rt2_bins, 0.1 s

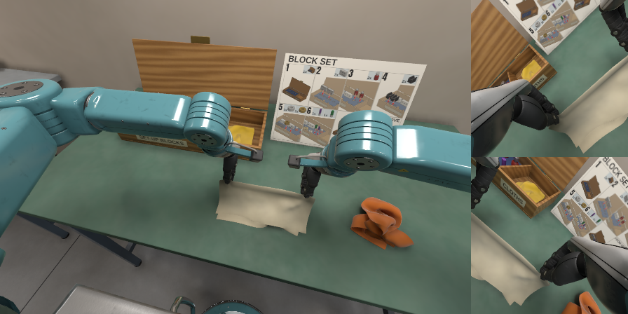R 425 -105 95, -26 0 -96, 96 -1 -26, 0, tips 15 42 125, 22 48 125, 4 47 126. L 426 95 95, -26 0 -97, -97 0 26, 0, tips 15 -39 125, 22 -50 126, 7 -49 124. Base. Head 12 48. Camera 149 17 491, 66 14 -74, 21 -98 0

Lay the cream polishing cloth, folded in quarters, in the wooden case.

0 132 128 125 128 128 128 254 128 128 128 128 128 128 128 128 128 132 127 125 128 128 128 255 128 128 128 128 128 128 128 128 128 128 128 128 128 128
